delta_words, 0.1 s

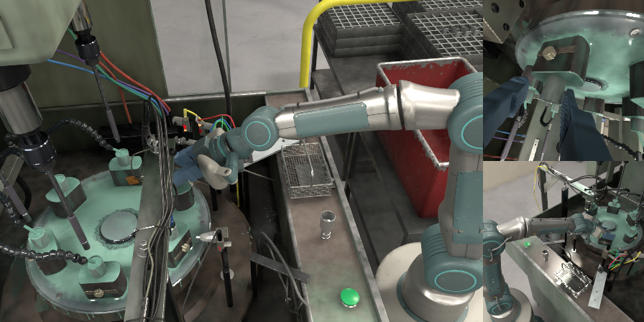R -180 663 661, -81 59 5, -6 1 -100, 50. Camera 751, -3 68 73, 100 5 0

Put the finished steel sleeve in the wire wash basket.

R left 5 down 4 away 2 tipaway 0
